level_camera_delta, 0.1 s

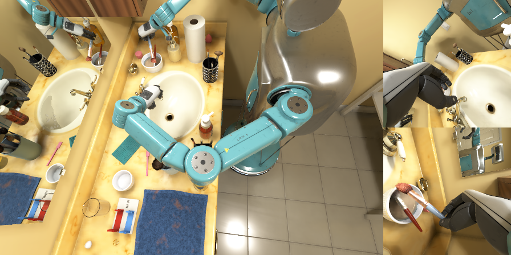R -289 693 854, -15 84 51, -98 -6 -19, 5, tips 15 37 125, 22 57 126, 5 57 125. L -199 640 417, -9 94 33, -45 26 -86, 28, tips 15 -25 124, 21 -68 125, 4 -68 125. Base. Camera 859, -7 91 41, 100 8 0

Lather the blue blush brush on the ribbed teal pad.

R516481443500470500495t502520492i499487495m499494498 L497504500502500498499t500500500i500500500m500500500 B500500500
